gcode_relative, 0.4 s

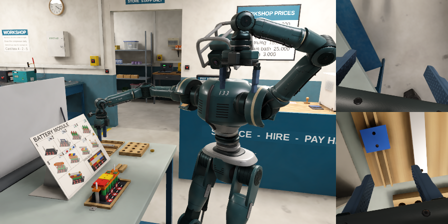R 372 -625 99, 0 0 -100, -80 -60 0, 62. L 329 255 494, 0 0 -100, 0 100 0, 110. Base. Camera 1078 711 610, -67 -71 -23, -73 68 1

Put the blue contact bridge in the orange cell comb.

T1 G91 G1 X40.2 Y-24.3 Z-34.7 A0.1 B0.1 C-1.5 S61.6
